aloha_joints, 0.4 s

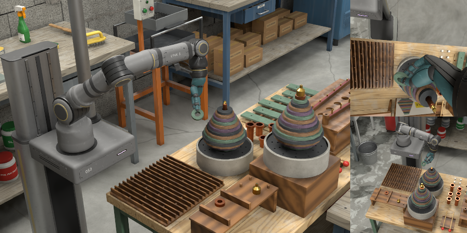R joints -10 49 74 77 -59 95 -57, 384 305 222, 57 -54 -62, -45 43 -78, 6, tips 13 31 104, 17 49 105, 4 49 105. Torso joints 579. Base. Camera 1501 -949 1089, -62 63 -47, 73 68 -4
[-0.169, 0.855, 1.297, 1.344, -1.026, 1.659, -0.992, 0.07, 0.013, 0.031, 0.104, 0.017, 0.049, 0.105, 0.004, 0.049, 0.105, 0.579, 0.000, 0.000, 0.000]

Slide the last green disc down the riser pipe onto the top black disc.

[-0.430, 0.841, 1.155, 1.253, -1.380, 1.710, -1.259, 0.00, 0.013, 0.046, 0.098, 0.017, 0.039, 0.101, 0.004, 0.043, 0.102, 0.579, 0.000, 0.000, 0.000]
